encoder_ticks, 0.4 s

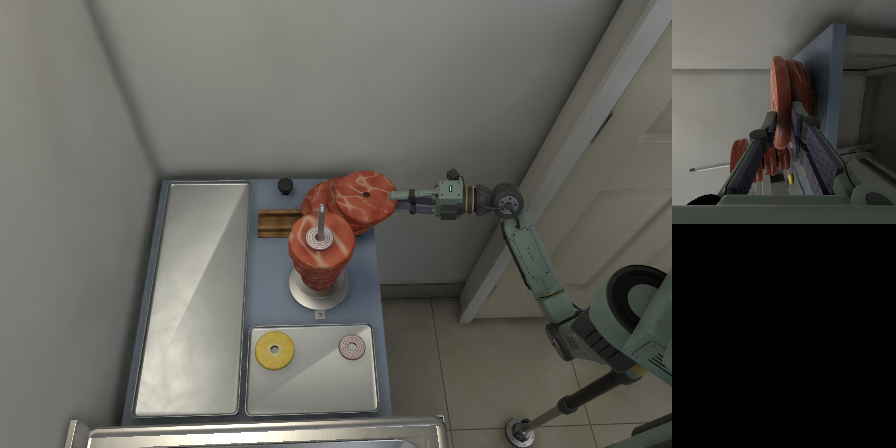R joints 101 22 -74 127 -105 65 54, 724 -75 88, 81 55 -21, -17 -12 -98, 18. Torso joints 607. Base. Camera 388 591 1089, 33 -43 -84, -75 -66 4
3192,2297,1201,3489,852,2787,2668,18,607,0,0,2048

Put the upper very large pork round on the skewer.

3182,2307,1210,3493,853,2783,2680,11,607,0,0,2048
